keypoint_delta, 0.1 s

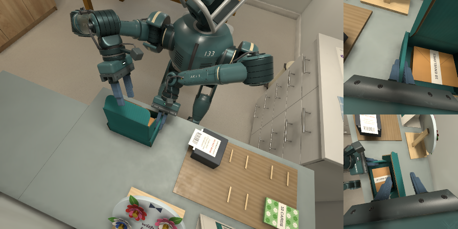R -97 475 309, 21 83 -52, -32 -44 -83, 50. L 16 698 318, -26 70 -66, -93 0 37, 9. Base. Camera 741, 9 88 47, 99 -10 0

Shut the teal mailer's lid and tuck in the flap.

R479490450521501548516531538 L499505498509501498492501505
